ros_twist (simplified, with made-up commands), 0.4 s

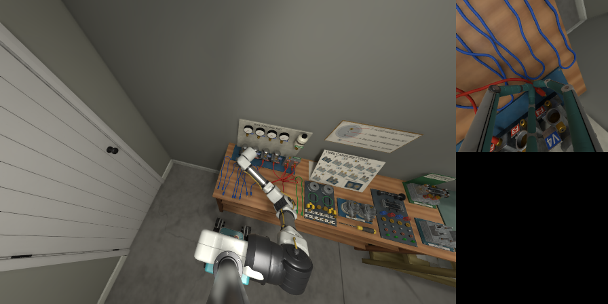R 613 49 55, 24 15 -96, 88 39 28, 0, tips 0 -4 198, 11 3 200, -4 1 200. Base. Camera 41 12 1184, 49 13 -86, 25 -97 0

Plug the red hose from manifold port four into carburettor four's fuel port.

twist: {linear: {x: 0.003, y: -0.001, z: -0.003}, angular: {x: 0.00, y: 0.00, z: -0.01}}
gripper: {position: 0.040}
thumb: {thumb_x: 0.000, thumb_y: 0.000, thumb_z: 0.000}
index: {index_x: 0.000, index_y: 0.000, index_z: 0.000}
middle: {middle_x: 0.000, middle_y: 0.000, middle_z: 0.000}
cmd_vel: {linear: {x: 0.000, y: 0.000}, angular: {z: 0.000}}
